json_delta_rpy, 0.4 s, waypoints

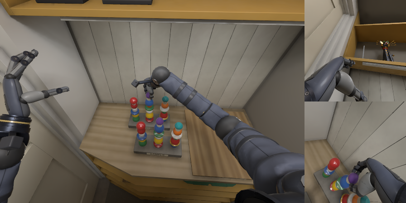R 646 -137 267, 0 0 -100, 100 9 0, 29, tips 14 25 124, 24 70 125, 6 69 125, -10 43 56, -22 42 51. L 516 183 554, 72 -69 -3, -41 -39 -82, 96, tips 15 12 123, 21 -106 124, 4 -106 125, -13 -107 122, -28 -104 102. Camera 126 -19 787, 66 -17 -73, -25 -97 0

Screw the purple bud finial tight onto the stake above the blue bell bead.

{"right": {"position": {"x": 1.4, "y": 0.5, "z": -2.0}, "rotation": {"roll": 0.0, "pitch": 0.0, "yaw": -10.1}, "grip": 0.15, "thumb": {"thumb_x": 8.1, "thumb_y": 23.1, "thumb_z": -7.0}, "index": {"index_x": -1.8, "index_y": -10.7, "index_z": -2.8}, "middle": {"middle_x": 0.0, "middle_y": -8.8, "middle_z": -3.1}, "ring": {"ring_x": -0.3, "ring_y": -0.5, "ring_z": 0.2}, "little": {"little_x": 0.4, "little_y": 0.0, "little_z": 0.0}}, "left": {"position": {"x": 0.9, "y": -0.3, "z": -0.3}}}
